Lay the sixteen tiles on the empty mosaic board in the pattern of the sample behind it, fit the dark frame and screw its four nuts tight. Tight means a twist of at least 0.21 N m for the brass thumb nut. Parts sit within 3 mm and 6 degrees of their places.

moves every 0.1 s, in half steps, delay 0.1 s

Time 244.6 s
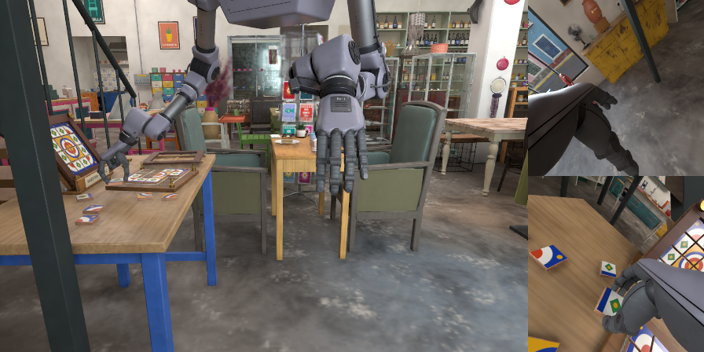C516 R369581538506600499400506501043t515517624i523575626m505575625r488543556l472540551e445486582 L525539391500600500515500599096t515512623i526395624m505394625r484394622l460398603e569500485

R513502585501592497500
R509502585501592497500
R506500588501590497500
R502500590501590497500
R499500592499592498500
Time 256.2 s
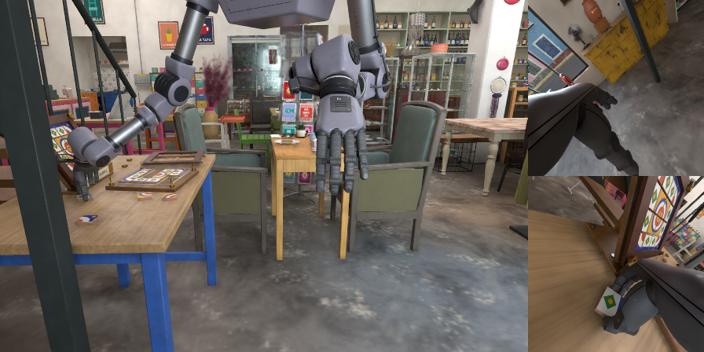C516 R344591523500600500445500583045t515516625i523575626m505575626r489540566l473538560e425504531 L525539391500600500515500599096t515512623i526395624m505394625r484394622l460398603e569500485

Rt501508498i500498499m500497498r500500498l500500498
R501500502500502500500t501514498i500495499m500494498r500500497
R510492508500504500500t501515498i500494499m500493498l500500497
R524484515501508502500t501515498i499492499m500492498r500500497
R548472533503516501500r500500497l500500498
R570460547504522502500l500500498
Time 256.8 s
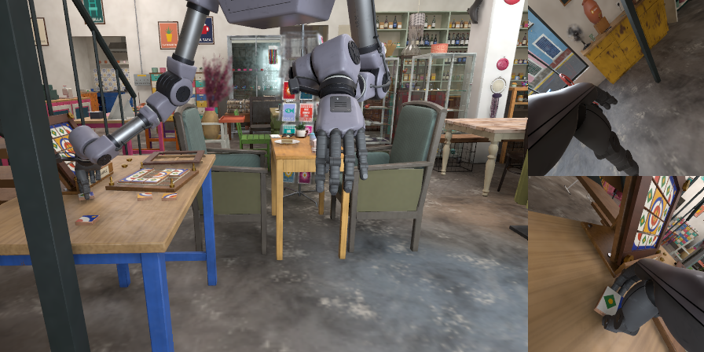C516 R348589525499600501448499586043t515517624i523576625m505576625r489540562l473538557e429505537 L525539390500600500515500599096t515512623i526395624m505394625r484394622l460398603e569500485

R589458561506528501500r500500497l500500498
R602468569506532501500
R605482571506534501500m500492498r500501497l500501498
R608492575506536501500
R607498573507536500500
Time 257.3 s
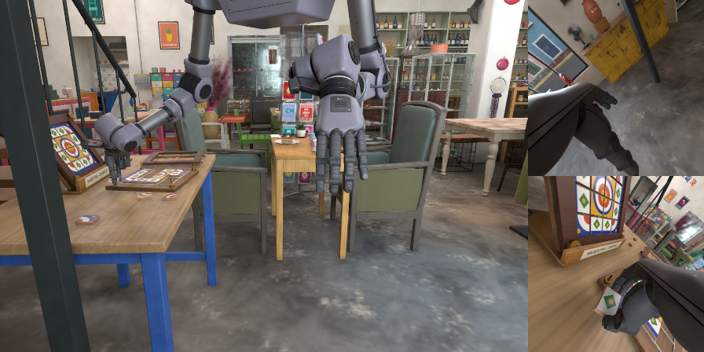C516 R371581541498600505473494596043t515517624i523576625m505575625r488541558l473539554e444502558 L525539391500600500515500599096t515512623i526395624m505394625r484394622l460398603e569500485

R605500571507536500500r500501498l500501498
R608502572506536498500
R604502570506534498500
R589506561506530498500
R572510550504524499500
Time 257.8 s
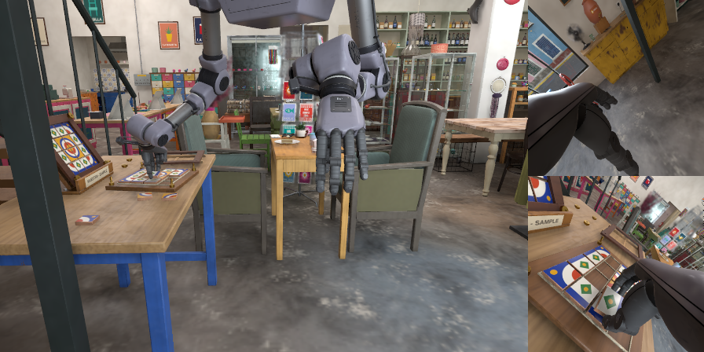C516 R398581560500599511503489599043t515517624i523575625m505575625r488542556l472540552e456496571 L525539391500600500515500599096t515512623i526395624m505394625r484394622l460398603e569500485

R549512534503516498500
R528510520502510499500
R512506507
R504502502
hold
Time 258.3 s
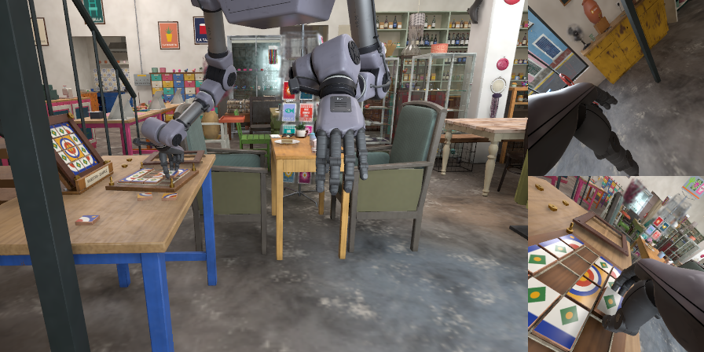C516 R408583566501599513514487598043t515517624i523575625m505575625r488542556l472540552e459494573 L525539390500600500515500599096t515512623i526395624m505394625r484394622l460398603e569500485

hold
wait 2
R498510501500498500500t500507499i500496500m500496499
R498518501t500499500i500499500m500499500
R500516500i500501500m500501500
hold
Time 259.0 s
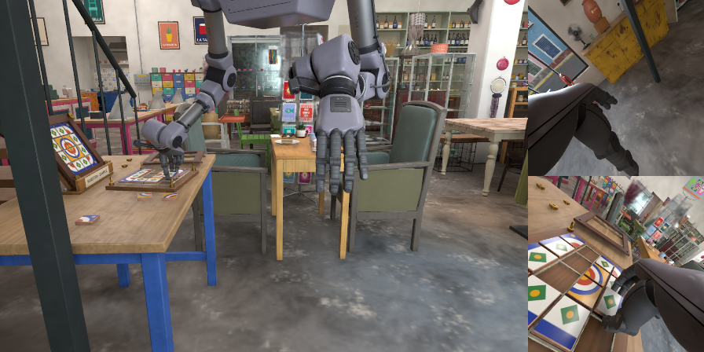C516 R407585566501599513513487598045t515515624i523576625m505576625r488542556l472540552e459495572 L525539390500600500515500599096t515512623i526395624m505394625r484394622l460398603e569500485

R500502500t501500500i500502500m500502500
R499500498500498500500t500499500m500502500
R497494488499496498500t500496500i500505500m500506500r500500501
R493488471497490499500t500495500m500507500r500499505l500499504
R485482445496482501500t500497500i500504500m500505500l501498505
